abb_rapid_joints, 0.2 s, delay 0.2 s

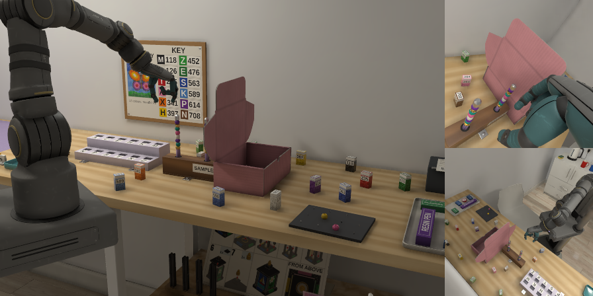R joints -98 13 -65 104 -26 49 92, 460 220 246, 15 20 -97, 80 -60 0, 22, tips 13 15 104, 13 63 105, 6 36 62. Torso joints 503. Base. Camera -170 -1005 498, 54 80 -28, 83 -56 -1
MoveAbsJ [-98.2,13.4,-64.8,103.7,-25.9,49.4,91.6], vmax, fine, tool0;
g_MoveTo 21.9;
Set_thumb [12.9,15.1,104.1];
Set_index [12.8,62.8,105.2];
Set_middle [5.6,36.4,62.4];
Set_torso [502.8];
Set_base [0.0,0.0,0.0];

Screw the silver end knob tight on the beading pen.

MoveAbsJ [-100.5,11.5,-66.1,105.2,-28.2,49.5,93.5], vmax, fine, tool0;
g_MoveTo 21.5;
Set_thumb [13.2,15.0,104.1];
Set_index [12.8,62.9,105.2];
Set_middle [5.6,36.4,62.5];
Set_base [-0.1,0.0,0.0];
